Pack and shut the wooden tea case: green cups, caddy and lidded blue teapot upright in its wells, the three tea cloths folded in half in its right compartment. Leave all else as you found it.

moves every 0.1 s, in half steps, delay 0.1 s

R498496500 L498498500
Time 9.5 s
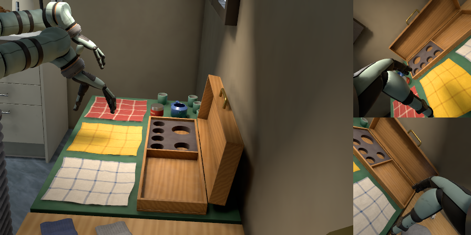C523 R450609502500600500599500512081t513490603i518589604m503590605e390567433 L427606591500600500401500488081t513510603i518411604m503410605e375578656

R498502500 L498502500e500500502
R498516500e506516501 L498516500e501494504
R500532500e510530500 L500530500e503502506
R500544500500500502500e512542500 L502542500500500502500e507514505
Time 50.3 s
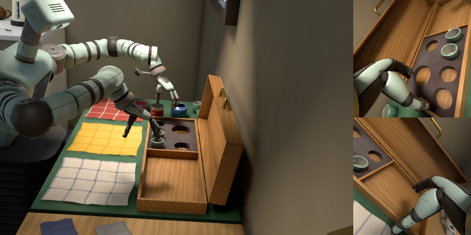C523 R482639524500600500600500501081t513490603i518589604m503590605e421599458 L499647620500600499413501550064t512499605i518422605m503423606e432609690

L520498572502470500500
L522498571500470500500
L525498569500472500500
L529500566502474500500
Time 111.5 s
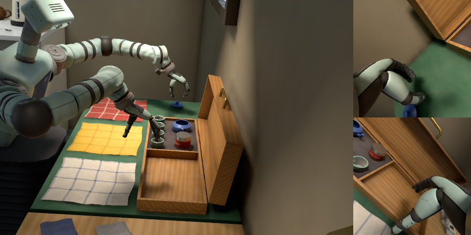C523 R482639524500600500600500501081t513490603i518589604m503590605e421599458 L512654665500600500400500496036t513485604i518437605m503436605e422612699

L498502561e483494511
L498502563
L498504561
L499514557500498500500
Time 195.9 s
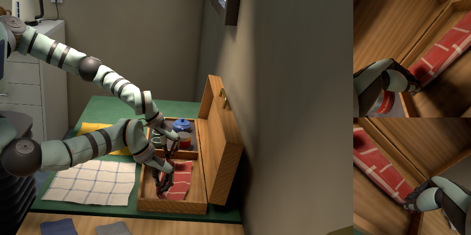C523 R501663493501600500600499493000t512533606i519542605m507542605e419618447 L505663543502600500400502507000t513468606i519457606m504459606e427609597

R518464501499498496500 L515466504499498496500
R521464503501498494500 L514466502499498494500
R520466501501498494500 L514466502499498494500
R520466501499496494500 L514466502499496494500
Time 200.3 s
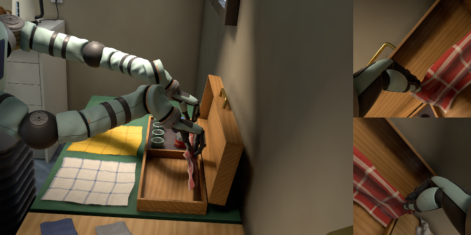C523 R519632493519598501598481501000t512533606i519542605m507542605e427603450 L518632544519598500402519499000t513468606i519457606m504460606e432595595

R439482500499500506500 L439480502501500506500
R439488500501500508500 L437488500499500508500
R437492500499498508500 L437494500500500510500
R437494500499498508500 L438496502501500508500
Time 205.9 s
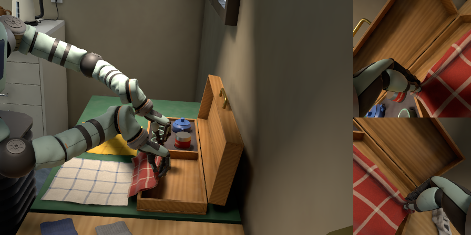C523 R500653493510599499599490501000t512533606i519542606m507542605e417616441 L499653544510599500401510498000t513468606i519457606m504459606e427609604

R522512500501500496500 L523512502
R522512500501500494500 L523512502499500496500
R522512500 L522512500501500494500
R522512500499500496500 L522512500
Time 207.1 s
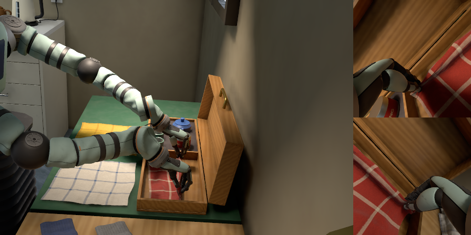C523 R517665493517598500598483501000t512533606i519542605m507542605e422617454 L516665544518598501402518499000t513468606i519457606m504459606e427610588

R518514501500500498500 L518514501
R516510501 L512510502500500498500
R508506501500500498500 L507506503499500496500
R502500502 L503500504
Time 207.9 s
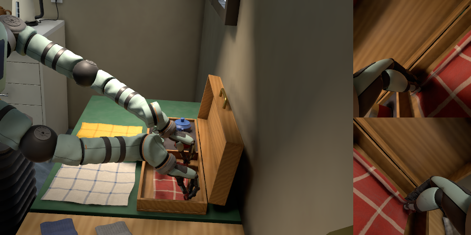C523 R521669493519598500598481501000t512533606i519542605m507542605e424616460 L521669544519598500402519499000t513468606i519457606m504460606e427608578

hold
L492496501
L490496502
hold
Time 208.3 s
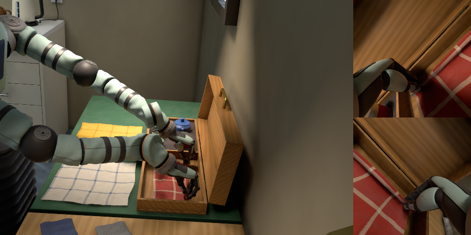C523 R521669493519598500598481501000t512533606i519542605m507542605e424616460 L520669544519598500402519499000t513468606i519457606m504460606e427609579

hold
L494494503
hold
Rt503528487i497483492m498492496 Lt502469486i497519490m500507495
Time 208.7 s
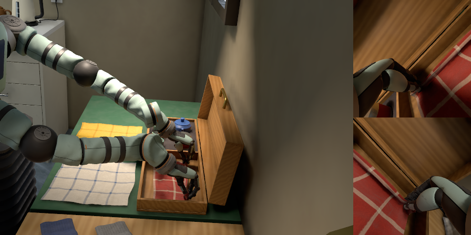C523 R521669493519598500598481501000t512533606i519542605m507542605e424616460 L520669544519598500402519499000t513468606i519457606m504460606e427609580

Rt502512494i498496497m498501498 Lt501486494i498506496m499496498
Rt501493499i499513501m498513500 Lt500506498i499490500m499489499
Rt501486499i500517501m498516501 Lt499514499i500484500m500485500
Rt501484499i500520499m498517500 Lt500516498i500483499m500483500
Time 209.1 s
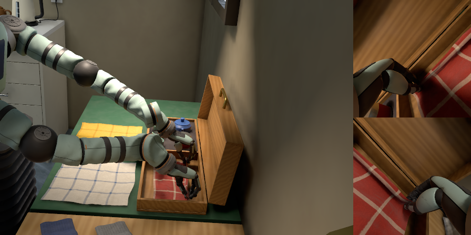C523 R521669493519598500598481501009t513529604i518550606m505551605e424616460 L520669544519598500402519499008t513471605i518450605m503450604e427609580

Rt500488500i500511499m499509500 Lt500512499i500489499m500489500
Rt500495500i500503499 Lt500504499i500496499m500495500
Rt500499500 Li500500501
Rm500499500 Li500501501
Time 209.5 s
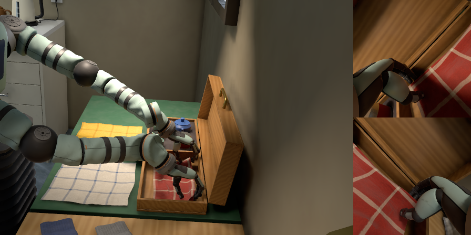C523 R521669493519598500598481501030t513518604i518560605m504560605e424616460 L520669544519598500402519499029t513481604i518440605m503440605e427609580

Rt500501500 Lt500500501
hold
hold
hold
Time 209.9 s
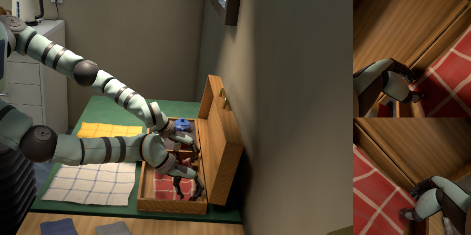C523 R521669493519598500598481501028t513519604i518560605m504559605e424616460 L520669544519598500402519499029t513481605i518441606m503440605e427609580

hold
hold
hold
hold
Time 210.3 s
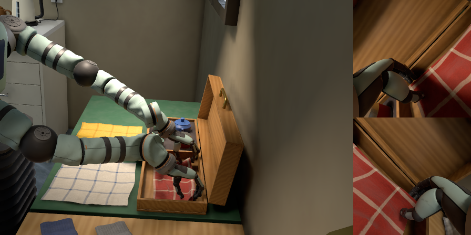C523 R521669493519598500598481501028t513519604i518560605m504559605e424616460 L520669544519598500402519499029t513481605i518441606m503440605e427609580

hold
R496492501 L494492503
R496488501 L494486503
R496480501 L494480503
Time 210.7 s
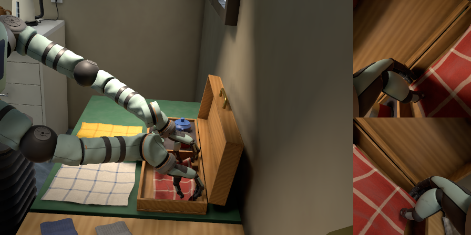C523 R521668493519598500598481501028t513519604i518560605m504559605e424616459 L520668544519598500402519499029t513481605i518441606m503440605e427609581

R496474501 L494476501
R496470501 L494472503
R496470501 L494470503
R496474501 L494472501
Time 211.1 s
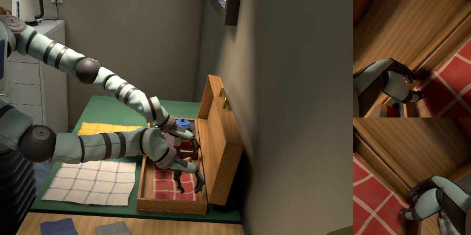C523 R521663493519598500598481501028t513519604i518560605m504559605e424615457 L520663544519598500402519499029t513481605i518441606m503440605e428607585

R498478502 L496478503
R498486500e506488501 L496486503
R496492501 L496492501
hold
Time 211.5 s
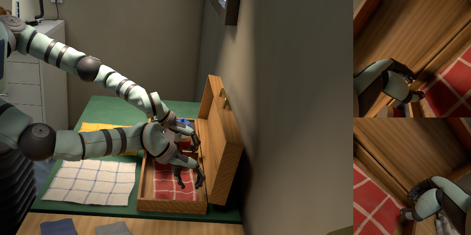C523 R521660493519598500598481501028t513519604i518560605m504559605e425613456 L520660544519598500402519499029t513481605i518441606m503440605e428607586

hold
hold
R488494502t500494500i500506500m500506500 L486494502500500502500t500505500i500495500m500495501e503494508
R476490502500500502500 L474490502t500506500i500494500
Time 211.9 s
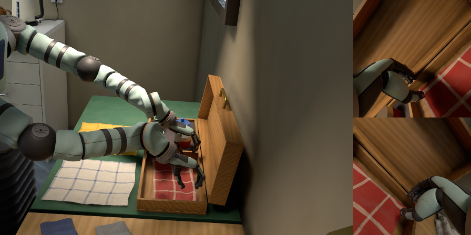C523 R520660493519598500598481501029t513518604i518560605m504560605e424613455 L519660544519598500402519499030t513482605i518440606m503439605e429606587

R458486501499500504500 L458486503501500504500m500495500
R441482499499500506500 L442482503499500506500
R435482500501500508500 L434480503499500508500
R435482500501500508500 L433480501499500508500
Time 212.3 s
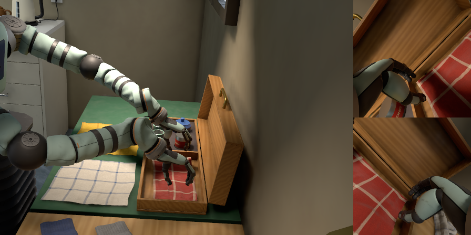C523 R509657493515599500599485501040t513513604i518566605m504565605e420616446 L508657544515599500401515499040t512487605i518435606m503434605e428608599

R436482502499500508500 L435482500501500508500
R436482502499500508500 L435482500501500508500e495502531
R435482500499500508500 L435482500499500508500e495498529
R435482500502500510500 L435482500500500510500
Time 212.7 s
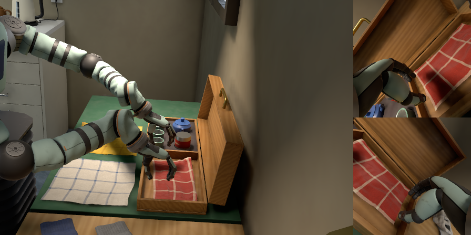C523 R495653493510599500599490501040t513513604i518566605m504565605e415617439 L494653544510599500401510499040t512487605i518435606m503434605e426609607

R435482500502500510500e486494474 L435482500500500510500
R437484500499500508500e488494476 L439482500499500508500
R454486501499500506500 L456486501501500506500
R472490502 L472492500
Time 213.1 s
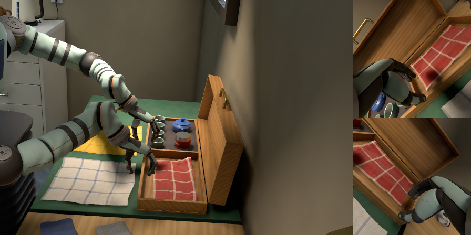C523 R482650492505600500600495501040t513513604i518566605m504565605e412617433 L482650544505600500400505499040t512487605i518435606m503434605e424610612

R486494500 L486496502
R494496501500500502500 L496496503500500502500
L498496500
hold
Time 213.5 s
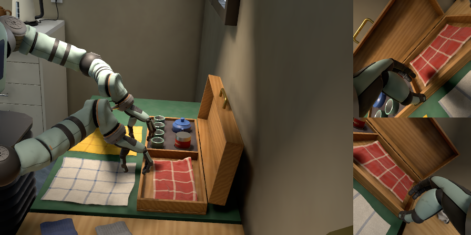C523 R481650492504600500600496501040t513513604i518566605m504565605e411616432 L480650544504600500400504499040t512487605i518435606m503434605e424610612

hold
hold
L500498500
hold
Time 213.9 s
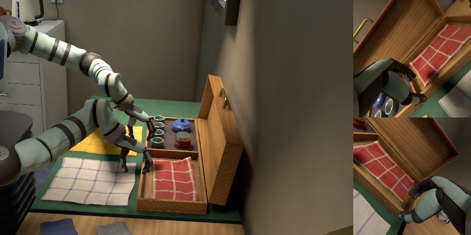C523 R481650492504600500600496501040t513513604i518566605m504565605e411616432 L480650544504600500400504499040t512487605i518435606m503434605e424610612

hold
hold
R504500501t500506500i500495500m500495500 L504498501t500492500i500506500m500505500
R512502502500500498500t500512500i500489500m500489500 L514500500500500498500t500486500i500512500m500511500
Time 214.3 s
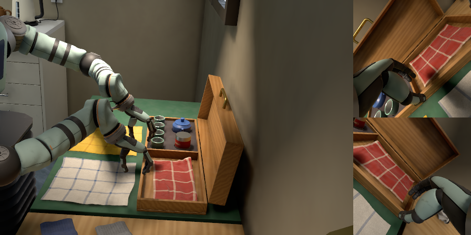C523 R481650492504600500600496501038t513514604i518565605m504565605e411616433 L481650544504600500400504499039t513486605i518435606m503435605e425610612

R527504504499500496500t500512500i500488500m500489500 L526506500499500496500t500486500i500513500m500512500
R539508502499500494500t500511500i500488500m500489500 L536510498499500494500t500488500i500512500m500512500
R549512504501500492500t500502500i500498500m500499500 L546512499499500492500t500495500i500507500m500505500
R555514503500500490500t501510497i499494498m500497499 L555512499500500490500t500496500m500505500
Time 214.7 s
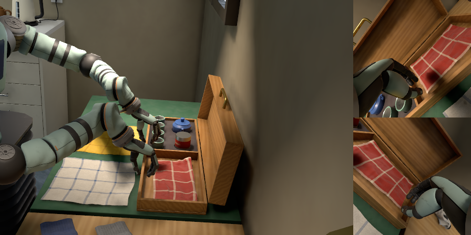C523 R490653493508600500600492501014t513526605i518552605m504553605e414617437 L489653543507600500400507499010t513472605i518450606m503448605e425611608

R557514503500500490500t500502500i500497500m500497500 L556512497500500488500t500496499i500504499m500501500
R557514503500500490500t500504499i500496499m500498500 L556514497498500488500t500499500i500501500m500503500
R557514503500500488500t501510497i500492498m500496499 L555516499498500490500
R555516503500500488500t499500501i500499501m500498501 L553518500500500490500t500501500i500499500
